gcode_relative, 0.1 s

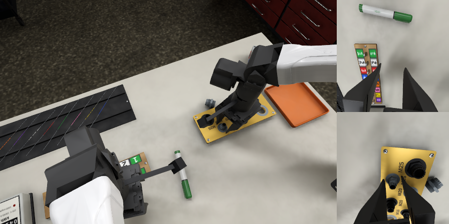R 382 -48 32, 0 0 -100, 99 14 0, 36. L 331 246 101, 0 -1 -100, -94 34 -1, 51. Camera 241 217 612, 42 -23 -88, -52 -85 -3

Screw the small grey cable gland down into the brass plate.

T1 G91 G1 X0.0 Y0.0 Z0.0 A0.0 B-0.1 C0.5 S36.2
